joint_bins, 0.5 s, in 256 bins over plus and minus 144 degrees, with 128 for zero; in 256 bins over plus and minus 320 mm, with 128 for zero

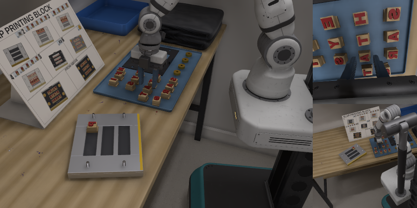R joints -4 22 126 1 33 -70, 474 31 48, 0 1 -100, -96 29 0, 38. Torso joints 434. Camera 397 988 655, 4 -81 -59, -100 -8 5

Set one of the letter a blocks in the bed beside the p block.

128 130 129 128 125 129 77 128
